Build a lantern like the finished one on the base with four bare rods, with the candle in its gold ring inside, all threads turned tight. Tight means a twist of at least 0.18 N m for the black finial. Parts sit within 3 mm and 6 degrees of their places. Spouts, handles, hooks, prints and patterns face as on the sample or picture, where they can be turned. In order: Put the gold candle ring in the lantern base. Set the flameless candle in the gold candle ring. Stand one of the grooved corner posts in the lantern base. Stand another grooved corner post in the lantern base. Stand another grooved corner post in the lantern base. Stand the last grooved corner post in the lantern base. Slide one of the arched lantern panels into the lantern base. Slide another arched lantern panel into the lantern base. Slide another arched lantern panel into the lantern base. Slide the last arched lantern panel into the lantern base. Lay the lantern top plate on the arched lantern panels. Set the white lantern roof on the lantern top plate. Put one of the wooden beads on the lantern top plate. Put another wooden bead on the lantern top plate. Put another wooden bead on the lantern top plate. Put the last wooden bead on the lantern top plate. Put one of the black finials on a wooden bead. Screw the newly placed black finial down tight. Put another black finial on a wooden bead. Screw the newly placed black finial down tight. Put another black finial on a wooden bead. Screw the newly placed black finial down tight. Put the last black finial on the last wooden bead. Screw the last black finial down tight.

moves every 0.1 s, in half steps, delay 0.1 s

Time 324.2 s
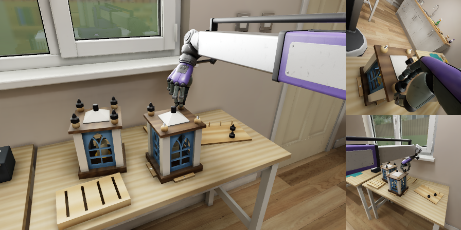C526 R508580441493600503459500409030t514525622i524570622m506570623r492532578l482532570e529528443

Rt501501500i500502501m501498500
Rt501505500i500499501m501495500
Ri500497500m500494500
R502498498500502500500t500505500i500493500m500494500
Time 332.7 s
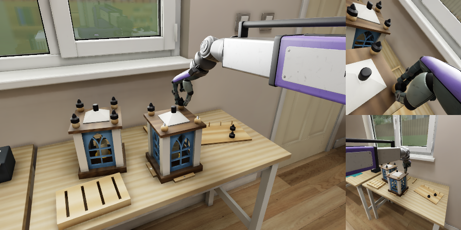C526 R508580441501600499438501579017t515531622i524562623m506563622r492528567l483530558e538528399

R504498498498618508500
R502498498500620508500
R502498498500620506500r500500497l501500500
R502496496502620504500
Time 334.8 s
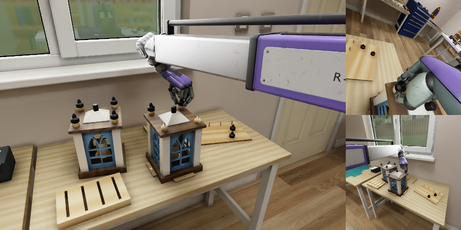C526 R508580441502600506596500473021t515529622i524564623m506565623r491528565l483531556e494528420

R504498498504420500500t500497500i500503500m500503500r501500500l501500500
R504498498504396500500t500495500i500507500m500505500r500500503l500500502
R504496498504382500500m500504500r500500505l499500506
R504496498502376500500t500499500i500503499r499502508l499501510
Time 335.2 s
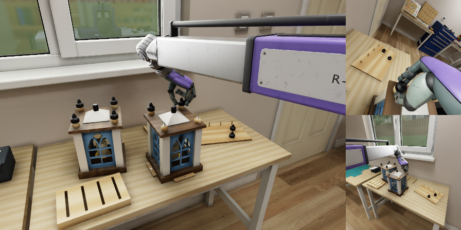C526 R508581441498600508596500529029t514525622i524569623m506569623r492528567l483531557e501528403

R504498498500376500500r499502508
R504498498498378498500i500499500r500501503l500501504
R504498500498376496500r500501503l500501502
R504498500500376494500r500501503l500501502
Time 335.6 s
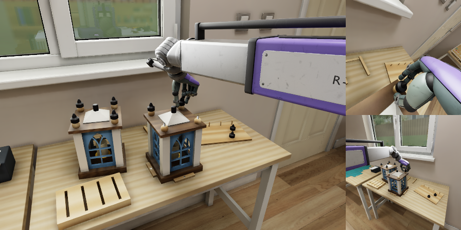C526 R508580441494600502542501591031t515525622i524570623m506570623r492530575l482532566e519528392

R504498500502378494500l500501505
R504498500502378494500l500500504
R502498500504378494500
R502496500506378494500
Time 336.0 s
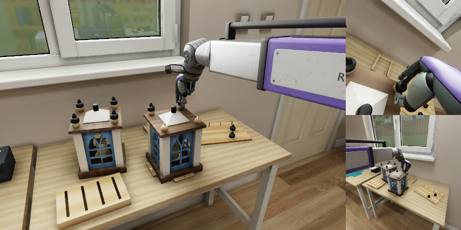C526 R508581440500600499460501592030t515525622i524570623m506570623r491531578l482532570e535528396

R502496500506378496500
R502496500506384498500
R502498500504422500500
R502498498502466502500
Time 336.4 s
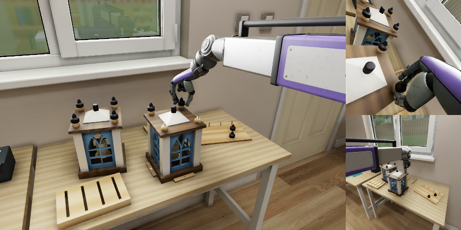C526 R508580441503600505407501537030t515525622i524570623m506570623r491531578l482532570e543528409

R502498498
hold
hold
Rt500503500i500496500m500497500
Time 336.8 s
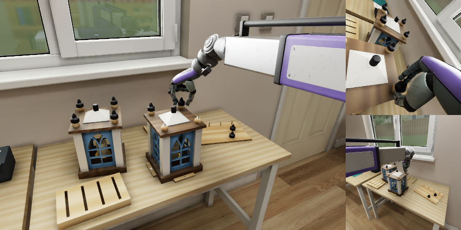C526 R508580441502600506405500530030t515525622i524570623m506570623r491531578l482532570e544528410

Rt500505500i500494500m500495500
Ri500494500
R502498498500502500500t500504500i500494499m500495500
R502498498498506500500t500499500i500496499m500495500
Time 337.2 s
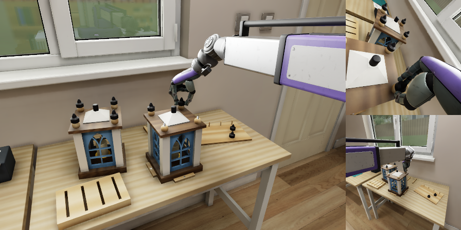C526 R508580441502600506405500530021t515529622i524564623m506565623r491531578l482532570e544528409

R502498498498510500500t501500500i500499500m500499500
R502498500498522500500t502511497i499495499m500496498r500500498l501500499
R504498500498538502500t503521492i498490498m499492496r500499496l501499496
R504498500498564504500t502519493i498489497m499491496r500499496l502499496
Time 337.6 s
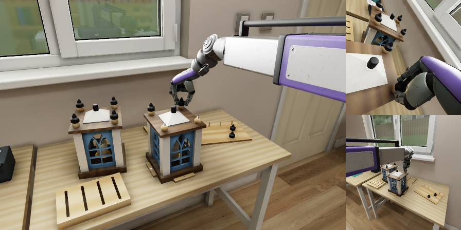C526 R508580441502600504410500544018t515530622i524563623m506563622r491531577l482532568e543528407

R502498500496588504500t502519493i498489497m500491496r500499496l502499496
R502498500494606506500i498488497r500499496l502500496
R502498500494618508500t503521492i497487496m500490496r500499496l501499496
R502498500498622508500t504524490i497486496m499488495r500499496l501499496
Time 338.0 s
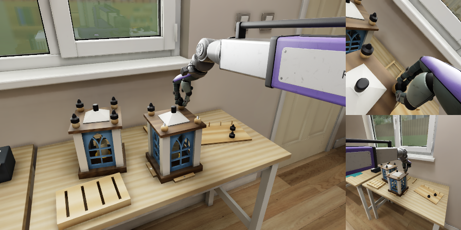C526 R508581441499600499458501591017t513531621i525562623m506563622r492529572l484531563e535528395

R504498500500614508500t506526489i497485496m499487495r500499496l500499496
R504498500502578506500r500499496
Rt508522491i497487496m500489496r500499496
R504498498500508500500t509520493i497491498m500491497r500500496l500501499
